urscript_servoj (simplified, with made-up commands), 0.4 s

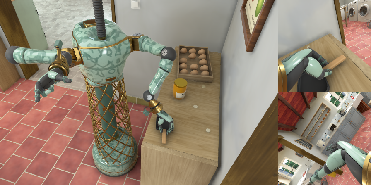R joints 150 59 55 124 32 80 14, 479 -267 454, 96 21 17, 24 -95 -18, 61, tips 13 -11 103, 13 89 104, 5 37 63. L joints 103 17 38 100 50 63 -13, 475 147 16, 30 -20 -93, -57 -82 0, 12, tips 13 -24 104, 16 -49 105, 4 -49 105. Torso joints 729. Camera 973 -231 841, -67 31 -68, 42 91 0
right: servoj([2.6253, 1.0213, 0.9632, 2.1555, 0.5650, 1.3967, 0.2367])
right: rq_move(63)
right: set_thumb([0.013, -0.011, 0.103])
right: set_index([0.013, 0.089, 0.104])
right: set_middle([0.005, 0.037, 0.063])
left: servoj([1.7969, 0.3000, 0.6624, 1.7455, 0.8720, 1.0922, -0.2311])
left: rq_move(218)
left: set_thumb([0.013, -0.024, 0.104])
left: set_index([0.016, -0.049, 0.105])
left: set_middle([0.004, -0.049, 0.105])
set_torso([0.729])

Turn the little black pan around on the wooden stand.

right: set_thumb([0.013, -0.010, 0.103])
right: set_index([0.014, 0.089, 0.104])
left: servoj([1.8550, 0.4240, 0.5768, 1.8676, 0.6191, 0.9135, -0.3208])
left: rq_move(255)
left: set_thumb([0.015, -0.052, 0.093])
left: set_index([0.017, -0.030, 0.097])
left: set_middle([0.004, -0.040, 0.101])
